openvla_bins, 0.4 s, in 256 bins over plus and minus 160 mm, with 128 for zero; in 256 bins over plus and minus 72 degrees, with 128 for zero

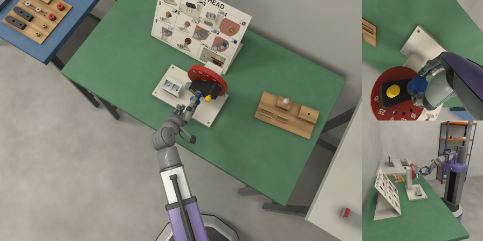R 51 -70 1047, 51 -83 23, -4 24 97, 43, tips 14 17 122, 24 75 123, 6 75 123, -8 29 65, -17 31 57. Base. Camera 1201, -1 -27 -96

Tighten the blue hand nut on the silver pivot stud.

129 129 127 87 194 110 135 129 128 128 128 129 128 128 129 128 127 130 135 128 128 135 128 128 128
